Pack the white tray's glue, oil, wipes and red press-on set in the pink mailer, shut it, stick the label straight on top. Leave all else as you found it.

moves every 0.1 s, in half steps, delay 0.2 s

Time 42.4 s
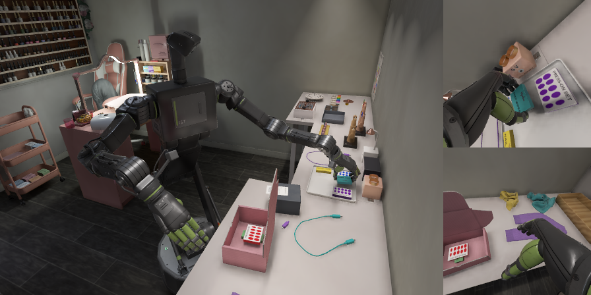C527 R476632389536588532555508417096t515488623i521606624m504606625r487607622l472604602e392606447 L638681512507597525402502522058t515489624i521416626m504416625r488422621l473420609e564640567

L498498500
hold
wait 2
L496496499
hold
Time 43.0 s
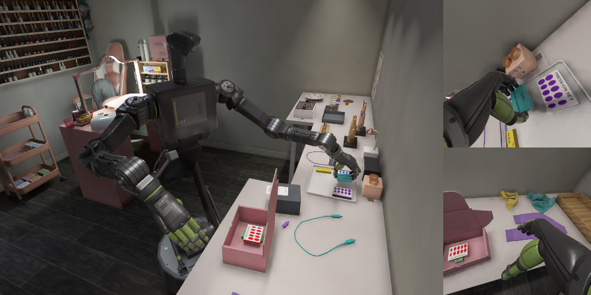C527 R476632389536588532555508417096t515488623i521606624m504606625r487607622l472604602e392606447 L638680512507597525402502522058t515489624i521417626m504416625r488422621l473420609e564639567

L498498500
hold
hold
L481468497500506500500
L459442492500512500500e505498521
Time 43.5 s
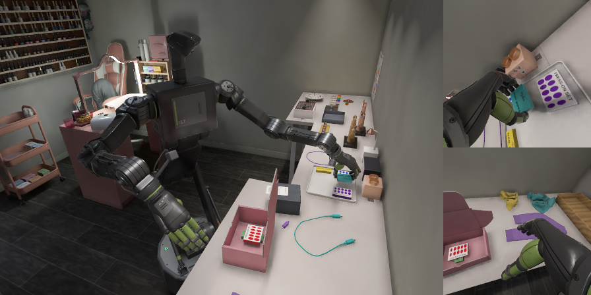C527 R476632389536588532555508417096t515488623i521606624m504606625r487607622l472604602e392606447 L638680512507597525402502522058t515489624i521417626m504416625r488422621l473420609e564639567

L430446484500520500500e501506531
L405462476500528500500
L396474472502534500500
L394482471502534501500
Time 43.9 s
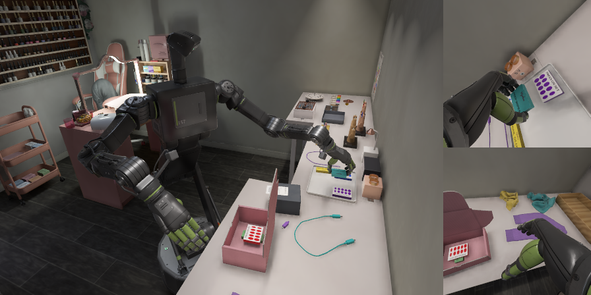C527 R476633389536588532555508417096t515488623i521606624m504606625r487607622l472604602e392606447 L627671509510597523406502533058t515489624i521417626m504416625r488422621l473421609e564640571

L392486471500534502500
L392488471500534502500
L392488471500534502500
L391488469501534504500
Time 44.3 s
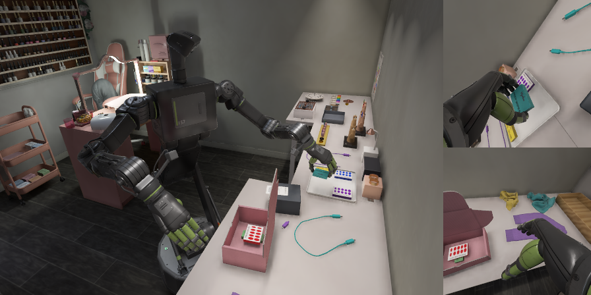C527 R476633389536588532555508417096t515488623i521606624m504606625r487607622l472604602e392606447 L604667503517596521417502556058t515489624i521417626m504416625r488422621l473421609e561645577

L393490469503532503500
L394492471503532503500e489508480
L394492471503532503500
L395494468505534505500
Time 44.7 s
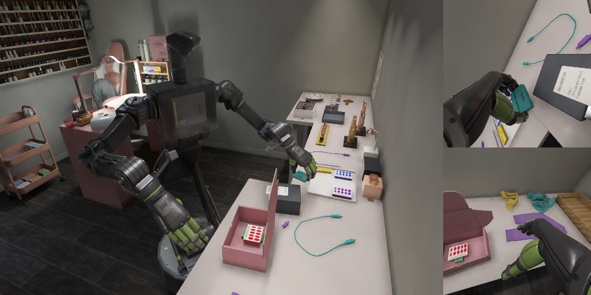C527 R476632389536588532555508417096t515488623i521606624m504606625r487607622l472604602e392606447 L580665496520596517434500575058t515489624i521417626m504416625r488422621l473421609e558648576

L395494468505534505500
L397494468503532503500
L398494464500534502500
L401494459500534502500
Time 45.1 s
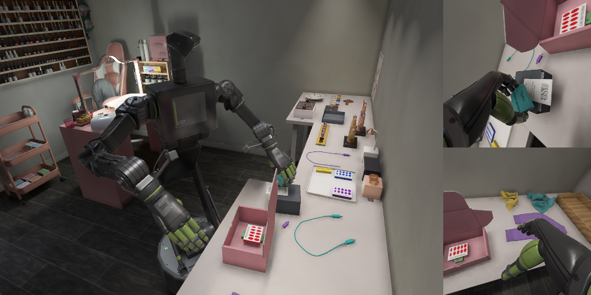C527 R476633389536588532555508417096t515488623i521606624m504606625r487607622l472604602e392606447 L557664489522596515455496589058t515489624i521417626m504416625r488422621l473421609e554651570

L409494449496536501500
L422494435494536500500
L441494422492536500500
L457496410492536500500
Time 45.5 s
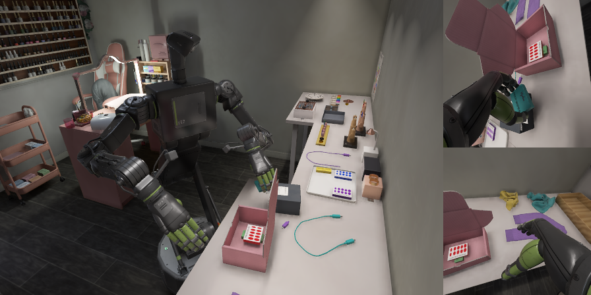C527 R476633389536588532555508417096t515488623i521606624m504606625r487607622l472604602e392606447 L536663478525596508481497598058t515489624i521417626m504416625r488422621l473421609e548653559

L470498402494534501500
L479502398496532501500
L486510396496532501500
L490522403498532500500
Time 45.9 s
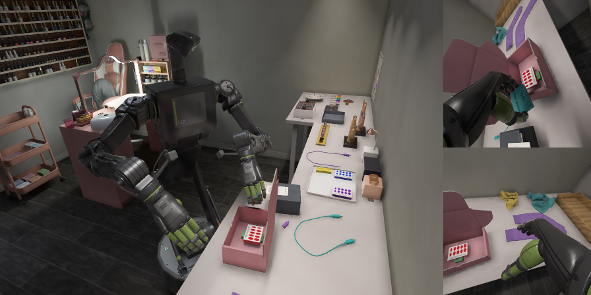C527 R476633389536588532555508417096t515488623i521606624m504606625r487607622l472604602e392606447 L526663456526597498508500600058t515489624i521417626m504416625r488422621l473421609e544650546

L498546426498524500500
L504566451496516501500
L507566478
L505552497498502500500t502488499i499508499m501504500
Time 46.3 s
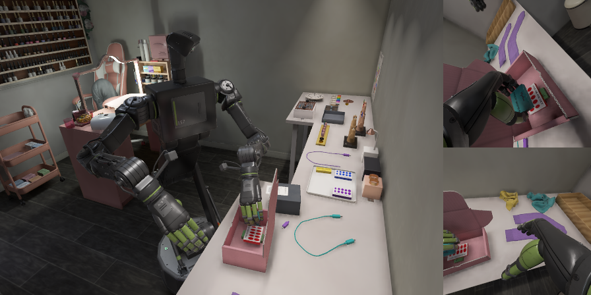C527 R476633389536588532555508417096t515488623i521606624m504606625r487607622l472604602e392606447 L524671437525597492528501596058t515489624i521417626m504416625r488422621l473421609e540644534

L503534503
L503518503t501491500i499506500m500503500
L503506503t500497500i500502500m500501500
Lt499501500i501499500m499499500r500499500l500499500
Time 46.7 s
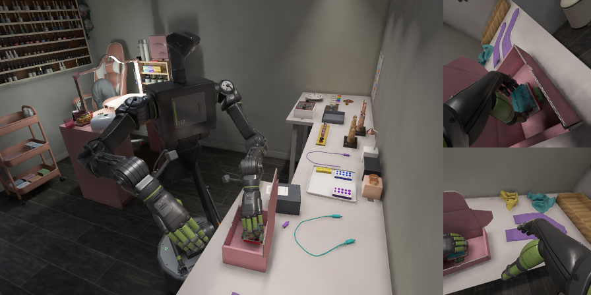C527 R476633389536588532555508417096t515488623i521606624m504606625r487607622l472604602e392606447 L524681435525596491530501595058t516489624i521417625m504416626r488422621l473421609e537646534

Lt499503500i501497500m500496500r500496500l500496500
L500498502t499505500i500495500m500495500r500494500
Lt500506500i500494500m500494500r500489500l500489499
Lt500504500i499497500m500497500r500491500
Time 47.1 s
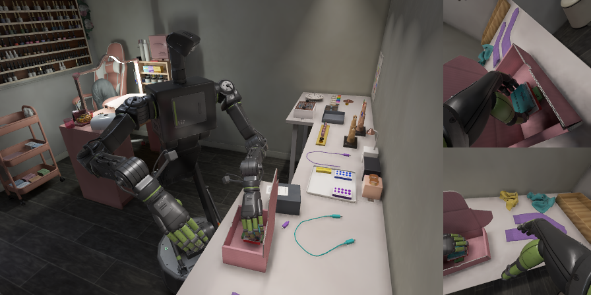C527 R476633389536588532555508417096t515488623i521606624m504606625r487607622l472604602e392606447 L524682435525596490530502595063t515492625i522414625m504414626r488420621l473418609e537647535

Lm500499500
hold
hold
hold
L501498504
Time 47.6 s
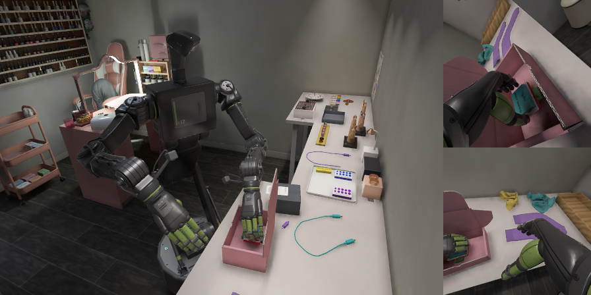C527 R476633389536588532555508417096t515488623i521606624m504606625r487607622l472604602e392606447 L524682435525596490530502595072t515497625i521410625m504410626r488410621l473408608e537647535

L503498505
hold
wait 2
L500476502
L499452504t500495500i500506500m500506500r500506500l500507501
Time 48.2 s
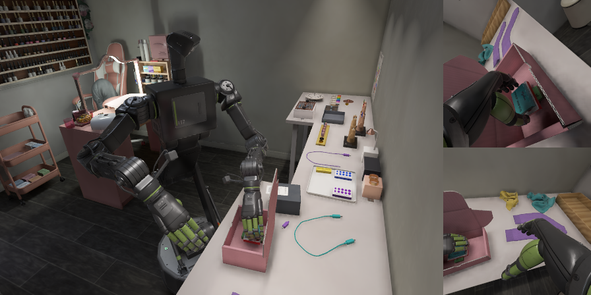C527 R476633389536588532555508417096t515488623i521606624m504606625r487607622l472604602e392606447 L525682435525596490530502595072t515497625i521410625m504410626r488410621l473408608e537647535

L497430513t500489500i500512500m500512500r500512500l500514501
L497422530t500489500i500512500m500512500r500512500
L506436558t500489500i500505500m500505500r500505500l500504500
L517460584500502502500t500497500i500505500m500505500r500504500l500502500
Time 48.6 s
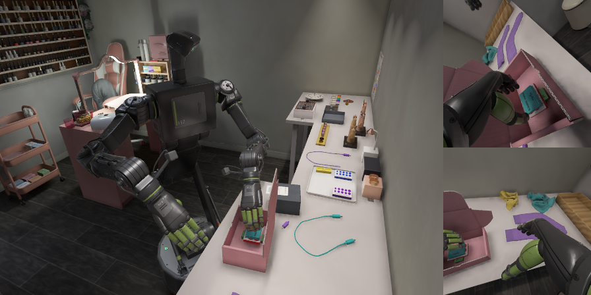C527 R476633389536588532555508417096t515488623i521606624m504606625r487607622l472604602e392606447 L524671437525596490530502595057t515490625i521418625m504418626r488418622l473419609e539645534

L523482599t500497500i500503500l500501500e547512571
L528494604502500501500t500500499i500501500m500501500
L530500604504500501500t500494499i500503499m500502499
L533504601505502503500t500498500i500502500
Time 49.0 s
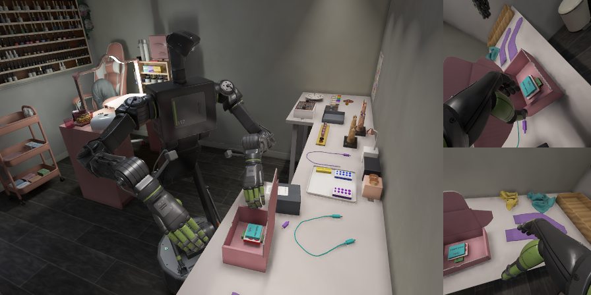C527 R476632389536588532555508417096t515488623i521606624m504606625r487607622l472604602e392606447 L528663455524597490531502595045t515484625i521424626m504424626r488424622l473422609e548646545

L539504598507502504500t500495500i500504500m500503500
L548504593507502504500t500501500i500499500m500500501
L561504586505504505500m500499500
L569506580503504505500
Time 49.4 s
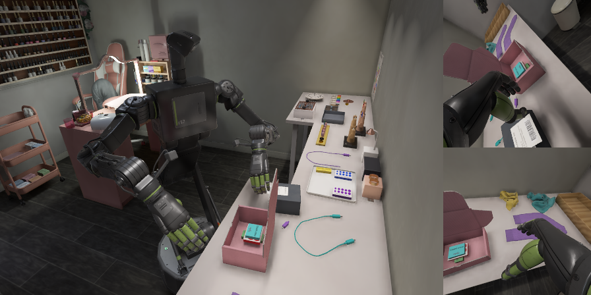C527 R476633389536588532555508417096t515488623i521606624m504606625r487607622l472604602e392606447 L536663476522597493532499595038t515479624i521427625m504426625r488424622l473422609e557647564

L576504572501502506500
L580504567
L584504566498500500500
L584504564496498499500e508456582
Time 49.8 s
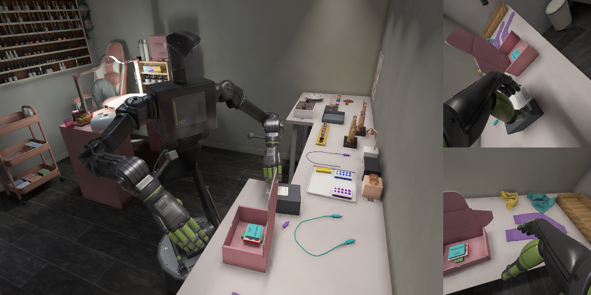C527 R476632389536588532555508417096t515488623i521606624m504606625r487607622l472604602e392606447 L552665493519598494534499594042t515481624i521425625m504425625r488424622l473422609e564640586

L581504562497498497500
L581506562497498495500
L583506562497496495500
L583506562499496496500
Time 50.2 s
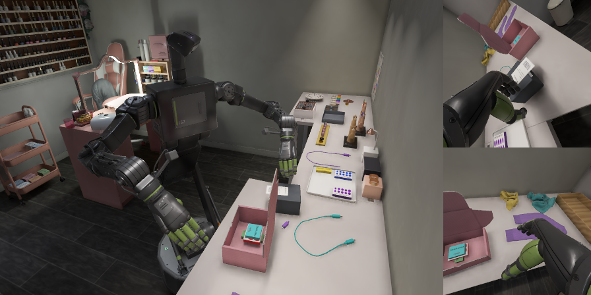C527 R476632389536588532555508417096t515488623i521606624m504606625r487607622l472604602e392606447 L571666506520598492534501594042t515481624i521425625m504425625r488424622l473422609e567630604

L583506562499498496500
L583506562e493474531
L583508560501500498500e492492518
L581508560
